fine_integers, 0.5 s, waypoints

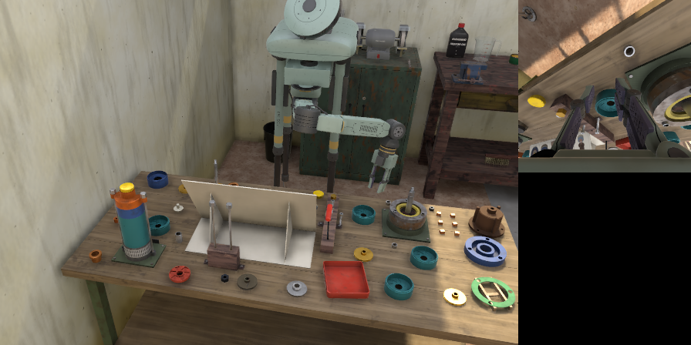R 505 342 93, 24 -15 -96, 49 87 -1, 35. Base. Camera 2135 210 1142, -83 -18 -53, -21 98 0
50452,34242,9277,7310,27689,-1192,3456,0,0,0

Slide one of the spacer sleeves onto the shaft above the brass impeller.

49301,40406,5383,7343,27734,-1029,3457,7,14,3
